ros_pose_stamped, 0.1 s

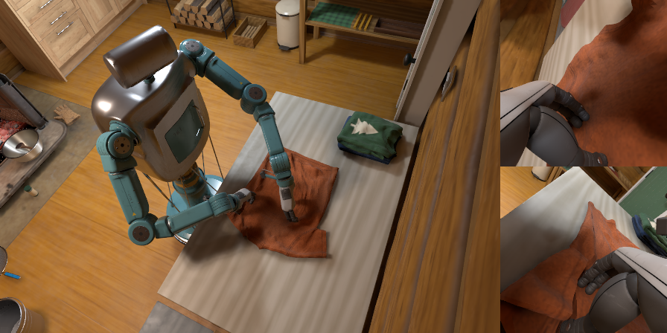R 429 -117 17, -1 -1 -100, 24 97 -1, 50, tips 14 15 125, 21 79 126, 4 79 126. L 617 -61 16, 22 10 -97, -48 88 -1, 50, tips 15 -14 124, 21 -80 125, 4 -79 125. Base. Camera 846 -587 1223, -33 45 -83, 89 44 -11
right_pose: {position: {x: 0.4285, y: -0.1173, z: 0.0173}, orientation: {x: -0.120, y: -0.993, z: 0.005, w: 0.002}}
right_gripper: {position: 0.0497}
right_thumb: {thumb_x: 0.0140, thumb_y: 0.0146, thumb_z: 0.1248}
right_index: {index_x: 0.0206, index_y: 0.0795, index_z: 0.1256}
right_middle: {middle_x: 0.0040, middle_y: 0.0790, middle_z: 0.1255}
left_pose: {position: {x: 0.6167, y: -0.0606, z: 0.0162}, orientation: {x: -0.245, y: 0.962, z: 0.023, w: 0.120}}
left_gripper: {position: 0.0501}
left_thumb: {thumb_x: 0.0154, thumb_y: -0.0143, thumb_z: 0.1245}
left_index: {index_x: 0.0210, index_y: -0.0797, index_z: 0.1252}
left_middle: {middle_x: 0.0043, middle_y: -0.0790, middle_z: 0.1254}
base: {forward: 0.0000, left: 0.0000, turn_left: 0.000}

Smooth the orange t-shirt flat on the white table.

right_pose: {position: {x: 0.4101, y: -0.1141, z: 0.0157}, orientation: {x: -0.119, y: -0.993, z: 0.005, w: 0.005}}
right_gripper: {position: 0.0502}
right_thumb: {thumb_x: 0.0157, thumb_y: 0.0140, thumb_z: 0.1239}
right_index: {index_x: 0.0212, index_y: 0.0800, index_z: 0.1256}
right_middle: {middle_x: 0.0041, middle_y: 0.0785, middle_z: 0.1258}
left_pose: {position: {x: 0.6166, y: -0.0594, z: 0.0126}, orientation: {x: -0.245, y: 0.962, z: 0.028, w: 0.119}}
left_gripper: {position: 0.0509}
left_thumb: {thumb_x: 0.0152, thumb_y: -0.0137, thumb_z: 0.1246}
left_index: {index_x: 0.0213, index_y: -0.0814, index_z: 0.1260}
left_middle: {middle_x: 0.0043, middle_y: -0.0792, middle_z: 0.1254}
